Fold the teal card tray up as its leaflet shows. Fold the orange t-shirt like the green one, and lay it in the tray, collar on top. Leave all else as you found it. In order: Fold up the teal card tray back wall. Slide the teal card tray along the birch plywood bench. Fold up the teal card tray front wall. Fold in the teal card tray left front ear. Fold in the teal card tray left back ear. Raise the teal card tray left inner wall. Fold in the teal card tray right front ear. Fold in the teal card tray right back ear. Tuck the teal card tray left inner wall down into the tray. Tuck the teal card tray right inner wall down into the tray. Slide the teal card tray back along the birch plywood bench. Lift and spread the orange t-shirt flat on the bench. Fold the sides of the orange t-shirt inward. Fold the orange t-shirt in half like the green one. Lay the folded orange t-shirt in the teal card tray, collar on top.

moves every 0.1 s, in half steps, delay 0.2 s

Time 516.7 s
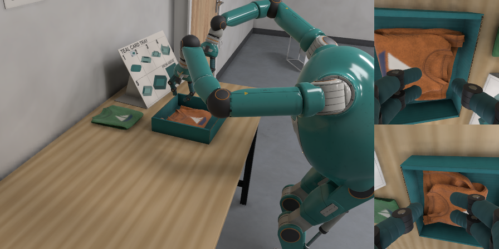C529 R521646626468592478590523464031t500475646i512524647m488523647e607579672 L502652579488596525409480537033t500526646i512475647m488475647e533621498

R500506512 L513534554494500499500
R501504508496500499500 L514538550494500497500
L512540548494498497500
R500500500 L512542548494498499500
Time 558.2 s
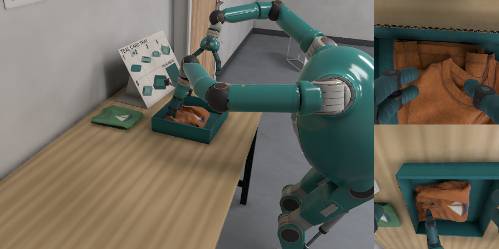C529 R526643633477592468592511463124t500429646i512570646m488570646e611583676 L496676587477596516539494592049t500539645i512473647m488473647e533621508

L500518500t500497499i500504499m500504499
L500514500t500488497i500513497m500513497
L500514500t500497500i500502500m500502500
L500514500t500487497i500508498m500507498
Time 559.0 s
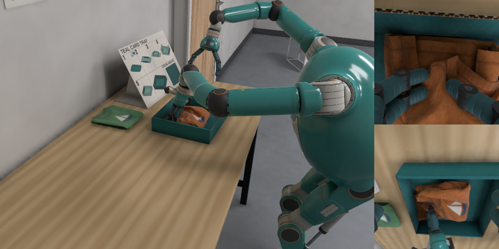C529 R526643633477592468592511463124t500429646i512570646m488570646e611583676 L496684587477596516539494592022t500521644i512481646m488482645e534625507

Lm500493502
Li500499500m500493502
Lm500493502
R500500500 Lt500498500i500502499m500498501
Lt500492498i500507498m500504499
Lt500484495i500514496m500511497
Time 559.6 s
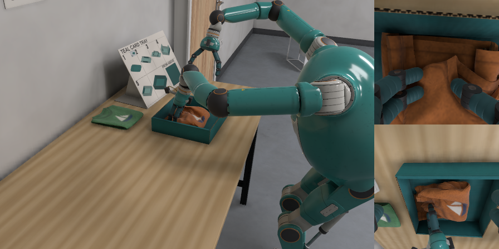C529 R526643633477592468592511463124t500429646i512570646m488570646e611583676 L496684587477596516539494592030t500525645i512477647m488478646e534625507

Lt500479491i500518494m500516495
Lt500481492i500517495m500517495
Lt500488496
Lt500496500i500505499m500506499
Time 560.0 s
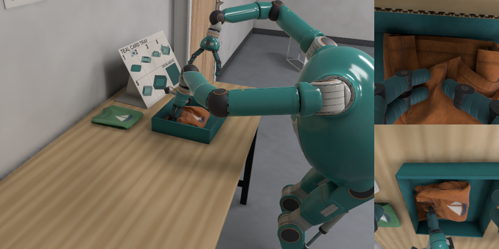C529 R526643633477592468592511463124t500429646i512570646m488570646e611583676 L496685587477596516539494592006t500511641i512488643m488486644e534625507

Lt500498501i500503500m500504500
Li500504499
Lt500497500i500505499m500505499
Lt500494498i500507498m500508498
Lt500487494i500512495m500513495
Lt500484491i500515493m500516493
Lt500480488i500517491m500519491
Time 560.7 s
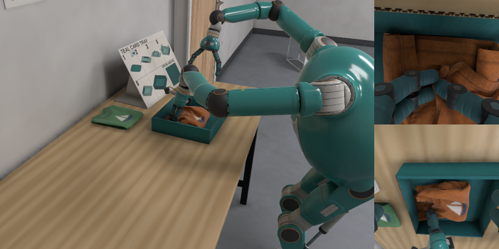C529 R526643633477592468592511463124t500429646i512570646m488570646e611583676 L496685587477596516539494592000t500506641i512494644m488492644e534625507

Lt500479487i500517491m500520490
hold
hold
Lt500482488i500510495m500521489
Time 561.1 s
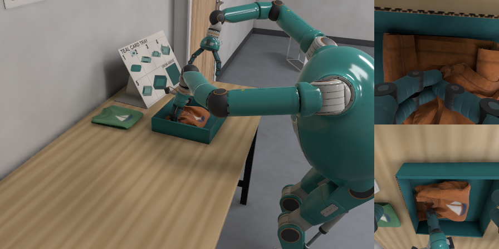C529 R526643633477592468592511463124t500429646i512570646m488570646e611583676 L496684587477596516539494592000t500503641i512500642m488493645e534625507

hold
L498496500
L496492497t500482488
L494486499
L494484499498500500500
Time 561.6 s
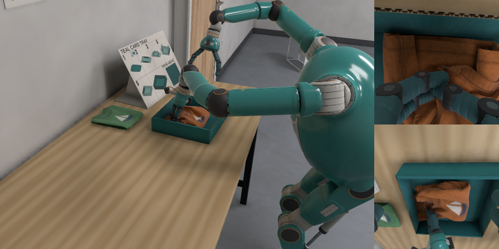C529 R526643633477592468592511463124t500429646i512570646m488570646e611583676 L496684587477596516539494592000t500501640i512505640m488493645e534625507

L492484499496500501500
L490486499496498501500
L494492499
L498498500
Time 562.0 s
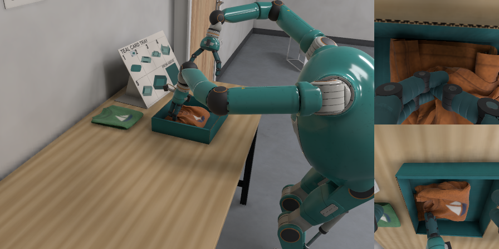C529 R526643633477592468592511463124t500429646i512570646m488570646e611583676 L495681587477596515539495592000t500501640i512505640m488493645e534623508

hold
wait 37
L494494497498500502500
L489490494496500501500
L487490492496498501500
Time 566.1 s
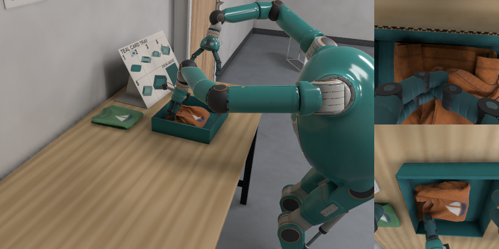C529 R526643633477592468592511463124t500429646i512570646m488570646e611583676 L494680586476596514538496592000t500501640i512505640m488493645e534622509

L487492492496498501500
L485494492494498503500
L485498494494498503500
L487500494494498503500
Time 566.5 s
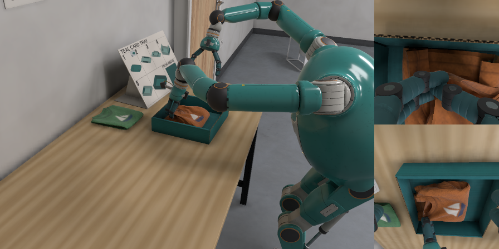C529 R526643633477592468592511463124t500429646i512570646m488570646e611583676 L491678585475596510537500593000t500501640i512505640m488493645e534621510

L487502494
L492500497498500502500
hold
L500500500m500522489
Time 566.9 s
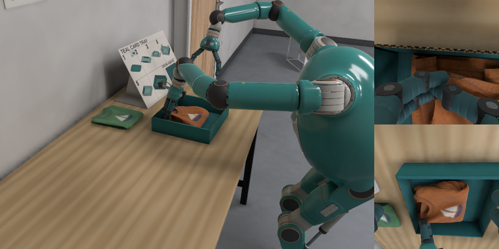C529 R526643633477592468592511463124t500429646i512570646m488570646e611583676 L488678583473596506536504593000t500501640i512505640m488493645e534620512

hold
hold
Lt500482489
Li500510495
hold
Lt500481488
Li500511494m500523488
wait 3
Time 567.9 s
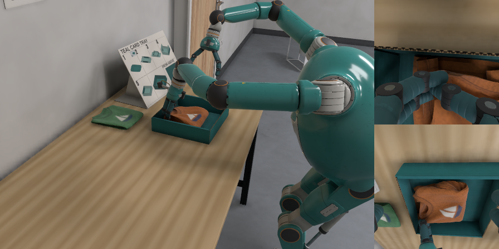C529 R526643633477592468592511463124t500429646i512570646m488570646e611583676 L487678583472596506536505593000t500500640i512504641m488493646e534620512

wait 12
L499504496496498501500
L495510489494498503500
L495514489492498503500
L495514489492498503500
L499508496
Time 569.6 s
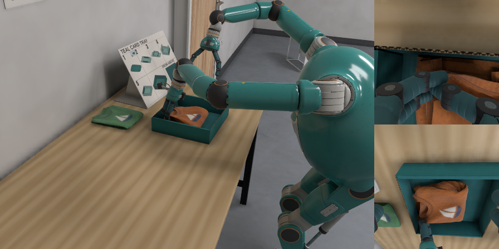C529 R526643633477592468592511463124t500429646i512570646m488570646e611583676 L487679582471596502535509593000t500500640i512504641m488493646e534620512

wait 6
Lt500482488i500510494m500522488
Lt500492496i500502499m500514494
Lt500505503i500490504m500502499
Lt500512505i500485506m500496501
Lt500514505i500486505m500495500
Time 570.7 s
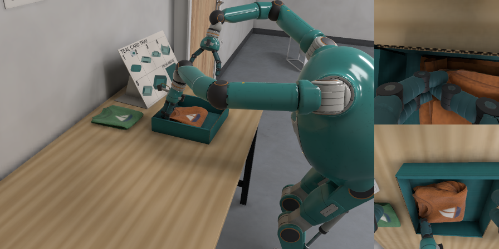C529 R526643633477592468592511463124t500429646i512570646m488570646e611583676 L487681581470595499535512593000t500500641i512504641m488493646e534620513

Lt500515505m500496500
hold
Lt500503501m500499500
Lt500502500i500494500m500496500
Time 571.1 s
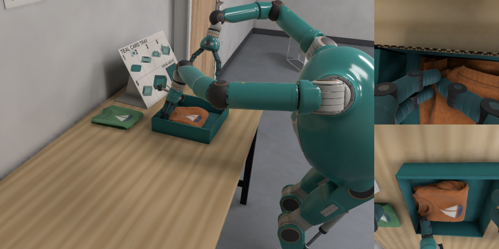C529 R526643633477592468592511463124t500429646i512570646m488570646e611583676 L487681581470595499535512593003t500511645i512493646m488489647e534620513

hold
Lm500497500
hold
Lt500504499i500495500m500496500
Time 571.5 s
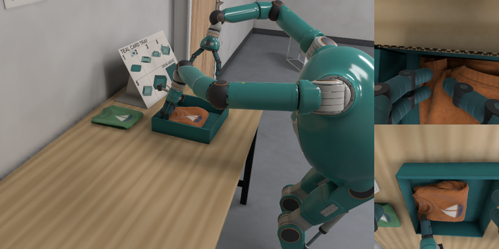C529 R526643633477592468592511463124t500429646i512570646m488570646e611583676 L487681581470595499535512593013t500516646i512486647m488485647e534620513

Lm500496500
hold
Lt500502500
hold
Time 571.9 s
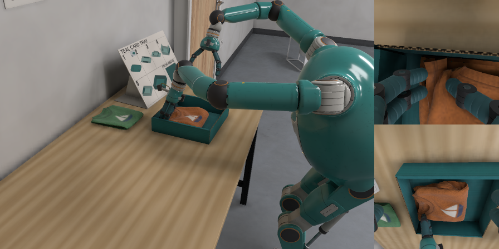C529 R526643633477592468592511463124t500429646i512570646m488570646e611583676 L487681581470595499535512593021t500520645i512481646m488482647e534620513

hold
L500498500t500501500i500499500m500499500
L500492500
L500484500m500499500
L502476500
L504470501
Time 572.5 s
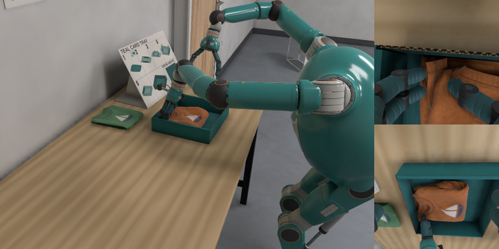C529 R526643633477592468592511463124t500429646i512570646m488570646e611583676 L486680581470595499535512593024t500521645i512480647m488480647e534620513

L504464503
L505456505
L509446507
L513448510t500507500i500493500m500493500
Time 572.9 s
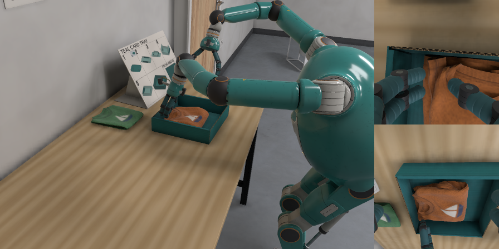C529 R526643633477592468592511463124t500429646i512570646m488570646e611583676 L487673581470595499535512593025t500521645i512479647m488480647e534617513

L513458510502500498500t500508500i500492500m500492500
L511470510504502497500t500506500i500494500m500494500
L509472509506502497500t500511500i500489500m500489500
L509472509506502499500t500506500i500494500m500494500
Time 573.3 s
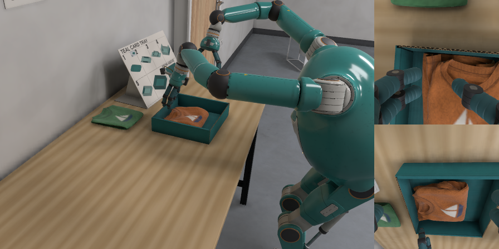C529 R526643633477592468592511463124t500429646i512570646m488570646e611583676 L490663583471596501535510593036t500527645i512474647m488474647e534611514

L509472507504502499500t500512500i500488500m500487500
L509474509504502497500t500504500i500496500m500496500
L509474509506502497500t500511500i500489500m500489500
L509472509506502497500t500505500i500495500m500495500e502498498
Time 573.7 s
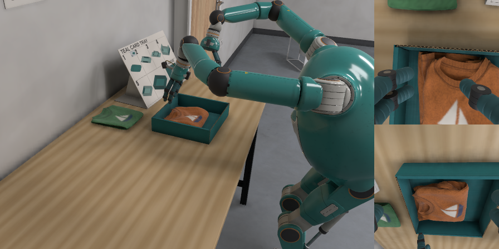C529 R526643633477592468592511463124t500429646i512570646m488570646e611583676 L492657585472596505536506593056t500537645i512464647m488464647e534609513

L511472510506502499500t500512500i500488500m500488500
L509478507504500499500t500517500i500483500m500483500
Lt500517500i500483500m500483500
L500496502m500488499
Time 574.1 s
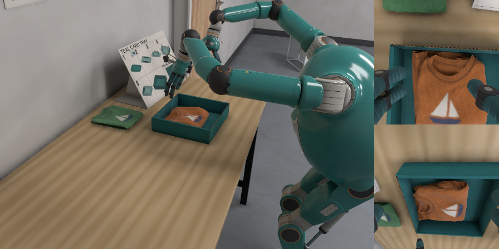C529 R526643633477592468592511463124t500429646i512570646m488570646e611582676 L494651587474596510538501593075t500547646i512455647m488455647e534607513

hold
hold
hold
hold
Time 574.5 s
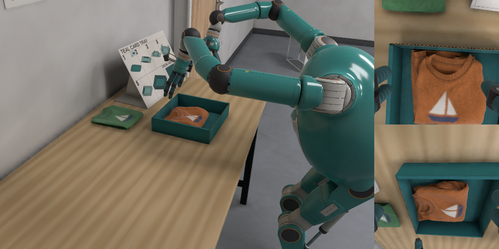C529 R526643633477592468592511463124t500429646i512570646m488570646e611582676 L494650588474596510537500593103t500561646i512441647m488440647e534607513

R509498505502504498500t500496499i500504500m500504500 L504490468500498498500t500504500i500496500m500497500
R519494511503506496500 L506480438500494498500
R524490513503506496500 L508476424500492498500t500506500i500493500m500494500
R524492513503506496500t500499500 L510480425499492496500t500502500i500497500m500497500
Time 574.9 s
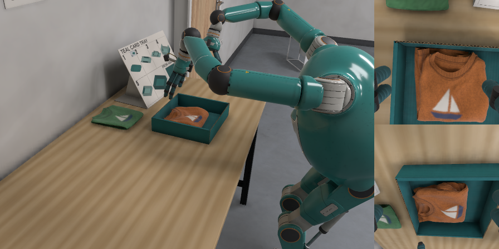C529 R527643634477592470592510461126t500427645i512572646m488572646e612582676 L494648583475596510536500593107t500563646i512439647m488439647e534607511

R522494513503506496500 L510484427499492496500t500506500i500493500m500493500
R522494515503506496500 L509486429501492496500t500502500i500498500m500497500
R522494513503506496500 L510492427501490496500t500507500i500493500m500492500
R522496513503508496500e520490505 L510498425498490498500t500506500m500495500
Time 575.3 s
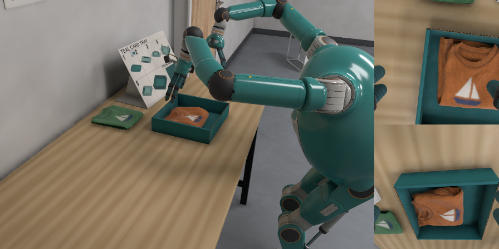C529 R532641637478594472590509457126t500425645i512574646m488574646e616581678 L496644567476597508530500595120t500569645i512432647m488432647e533605496

R522498513503508496500 L512500427498492498500t500505500
R522500513503506496500 L512500427499492496500
R524500513503506496500 L512500427499492496500
R525500511503506496500 L514500427499492496500
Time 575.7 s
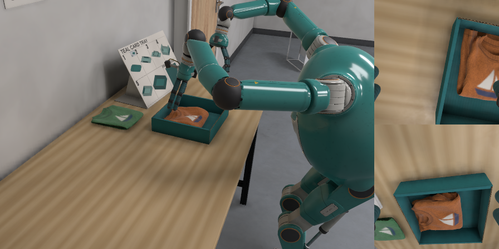C529 R537640640479595475588507452126t500425645i512574646m488574646e621579679 L499643551477597506524499597126t500575645i512426647m488426646e535605481

R524500513503506496500 L514500427501492496500
R522500513503506496500 L514500427500492498500
R522500513503508496500 L514502427498492498500
R523500511503506496500 L514500427499492496500
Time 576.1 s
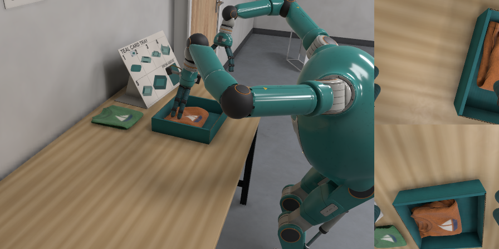C529 R543640643480595478586506449126t500425645i512574646m488574646e625579681 L502643535479598505518499598126t500575645i512426647m488426646e540605467

R524500513503506496500 L514500425499492496500
R524500513503506496500 L516502425499492496500
R522500513503508496500 L516502427501492496500
R523502511503506496500 L516502427500492498500
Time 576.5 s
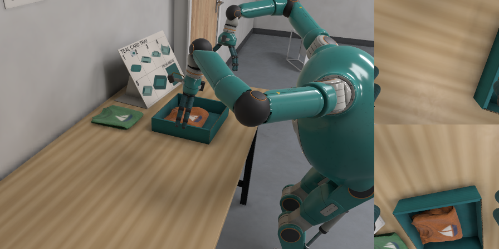C529 R548640646481596481583505444126t500425645i512574646m488574646e629580683 L505643518481598503512499599126t500575645i512426647m488426646e547603454

R525500511503506496500 L516502425498492498500
R525500511503506496500 L518502426499492496500
R523500511503506496500 L518502428501492496500
R524500513503508496500 L518502426500492498500
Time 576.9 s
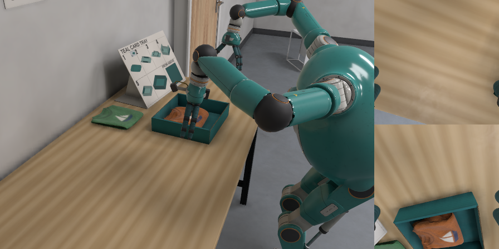C529 R553640649483597483580504440126t500425645i512574646m488574646e634580684 L508644502483598501506500600126t500575645i512426647m488426646e558600442

R524500513501508496500 L518502426498492498500
R525500511501506496500 L520502426499492496500
R525500511503506496500 L520502426501492496500
R523500511503506496500 L519502430500492498500
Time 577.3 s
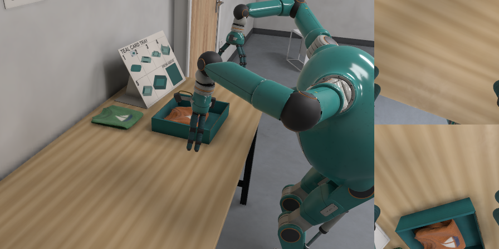C529 R558640652484598485577503436126t500425645i512574646m488574646e638581685 L512644486484599500500500600126t500575645i512426647m488426646e571594433

R513500508 L512502457498494498500
L504502486
hold
L498500500500500500500
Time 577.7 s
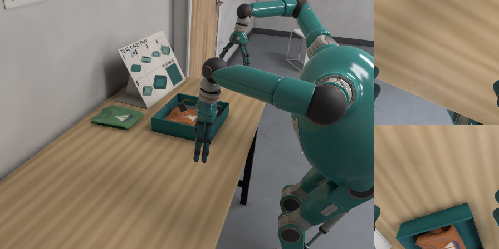C529 R562640653486598487575502434126t500425645i512574646m488574646e642582686 L515644474486599499495500600126t500575645i512426647m488426646e582587429

hold
hold
hold
hold
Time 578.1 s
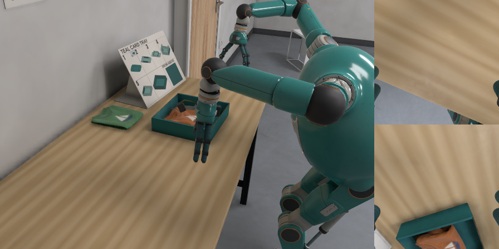C529 R562640653486598487575502434126t500425645i512574646m488574646e642582686 L515644474486599499495500600126t500575645i512426647m488426646e582587429

hold
hold
hold
hold
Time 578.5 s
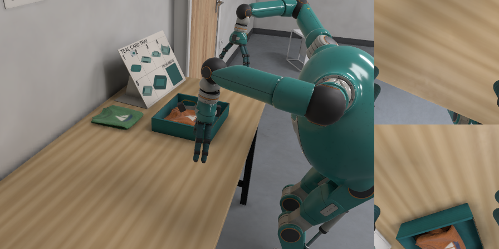C529 R562640653486598487575502434126t500425645i512574646m488574646e642582686 L515644474486599499495500600126t500575645i512426647m488426646e582587429

hold
hold
hold
hold
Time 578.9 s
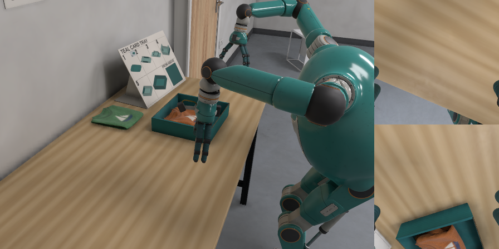C529 R562640653486598487575502434126t500425645i512574646m488574646e642582686 L515644474486599499495500600126t500575645i512426647m488426646e582587429

done
